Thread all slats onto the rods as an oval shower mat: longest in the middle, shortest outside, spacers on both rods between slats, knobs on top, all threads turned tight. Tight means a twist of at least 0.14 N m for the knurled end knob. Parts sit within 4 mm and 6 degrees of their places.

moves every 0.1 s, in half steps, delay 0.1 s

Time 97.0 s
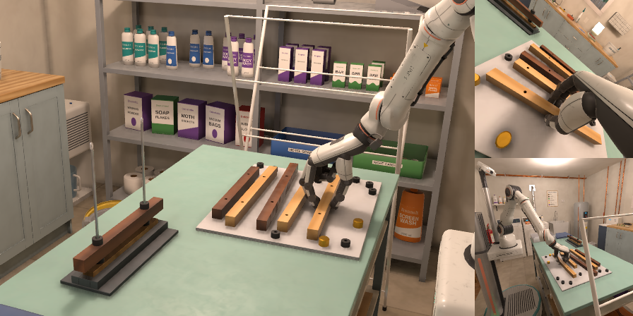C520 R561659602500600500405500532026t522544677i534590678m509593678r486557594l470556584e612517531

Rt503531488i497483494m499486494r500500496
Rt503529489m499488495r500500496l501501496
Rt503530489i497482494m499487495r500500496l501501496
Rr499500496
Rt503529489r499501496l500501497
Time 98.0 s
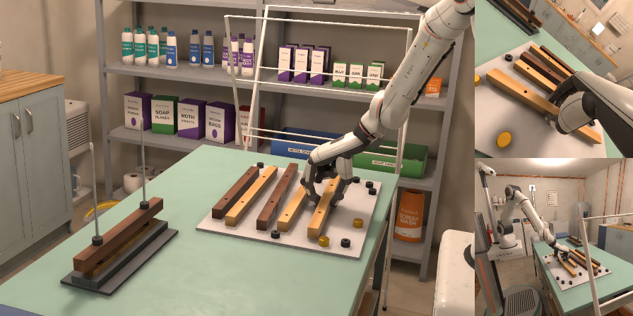C520 R561657602500600500405500532019t521547676i533588678m508589677r486558582l470558574e612516529

R478422481
R457428467
R438436452r500502499
R427442445498502501500
R426444443
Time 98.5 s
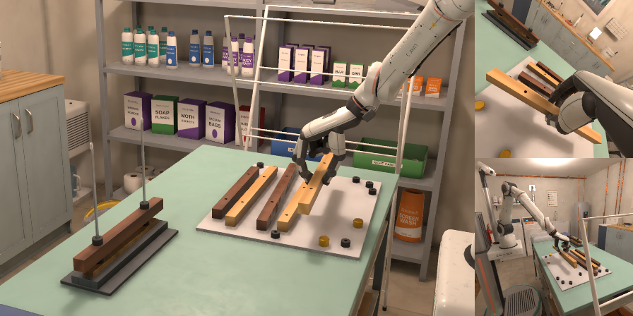C520 R552638595500600500406500533019t521547676i533588678m508589677r486560580l469559572e613508515

R429444443
R428444442
R427444445
R426444446
R424444447498502501500
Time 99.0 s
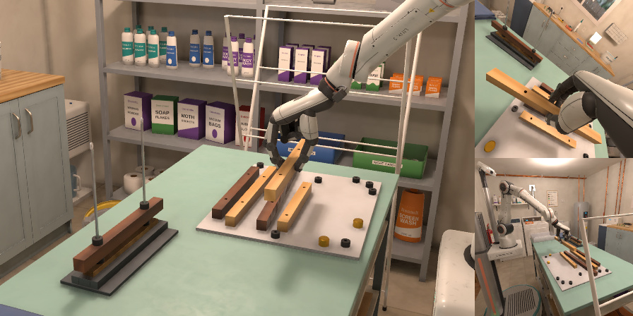C520 R532624580500600500406500534019t521547676i533588678m508589677r486561580l469559572e613504501

R425446451
R420446451
R418448452
R418448455
R417450458
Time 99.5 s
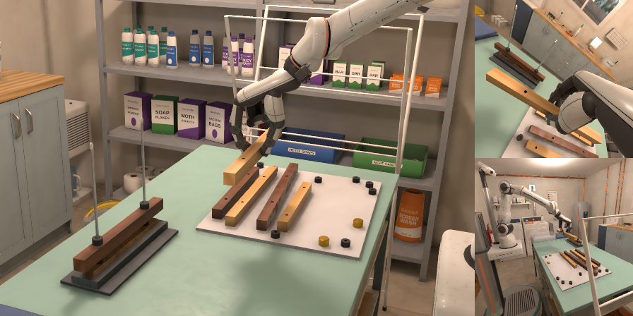C520 R510610567501600500406501535019t521547676i533588678m508589677r486561580l469559572e611503495

R414450460500502503500
R415454464
R413454466
R413456468
R410452468
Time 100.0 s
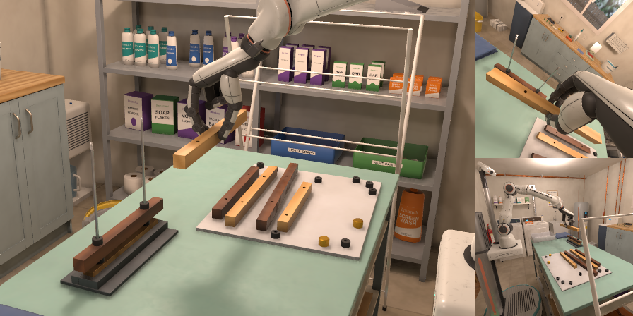C520 R486597557501600500407501536019t521547676i533588678m508589677r486561580l469559572e602505496

R413454468
R412454467500502503500
R413456468500504503500
R410454468
R411456470
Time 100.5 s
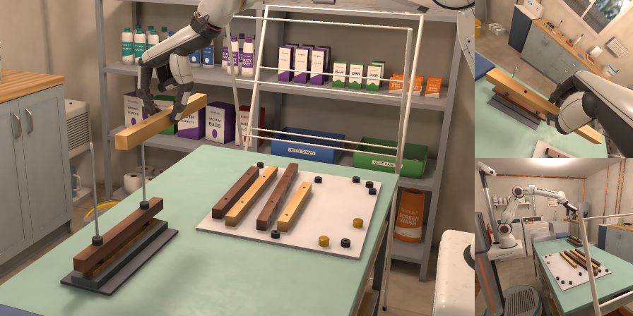C520 R460585548501600500407501537019t521547676i533588678m508589677r486561580l469559572e587511499

R413456468
R420458471
R439466479
R457474487
R481484495
